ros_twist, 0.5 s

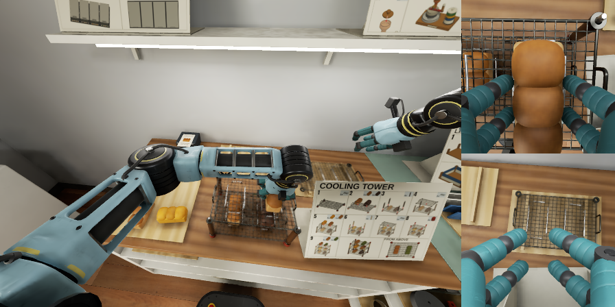R 562 -384 1189, 53 4 -85, 8 -100 0, 20, tips 18 -18 131, 19 18 131, -19 18 131, -19 -18 131. L 437 -109 1049, 28 0 -96, 0 -100 0, 45, tips 19 31 131, 19 -31 131, -19 -30 131, -19 31 131. Base. Head 6 44. Camera 136 6 1515, 71 8 -70, 10 -99 0

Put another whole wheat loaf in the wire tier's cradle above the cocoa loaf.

right_twist: {linear: {x: 0.000, y: 0.000, z: 0.000}, angular: {x: 0.00, y: 0.00, z: 0.00}}
right_gripper: {position: 0.020}
right_thumb: {thumb_x: 0.000, thumb_y: 0.000, thumb_z: 0.000}
right_index: {index_x: 0.000, index_y: 0.000, index_z: 0.000}
right_middle: {middle_x: 0.000, middle_y: 0.000, middle_z: 0.000}
right_ring: {ring_x: 0.000, ring_y: 0.000, ring_z: 0.000}
left_twist: {linear: {x: 0.000, y: 0.000, z: -0.035}, angular: {x: 0.00, y: 0.00, z: -0.01}}
left_gripper: {position: 0.031}
left_thumb: {thumb_x: 0.000, thumb_y: 0.000, thumb_z: 0.000}
left_index: {index_x: 0.000, index_y: 0.000, index_z: 0.000}
left_middle: {middle_x: 0.000, middle_y: 0.000, middle_z: 0.000}
left_ring: {ring_x: 0.000, ring_y: 0.000, ring_z: 0.000}
cmd_vel: {linear: {x: 0.000, y: 0.000}, angular: {z: 0.000}}
head: {pan: 0.00, tilt: 0.00}
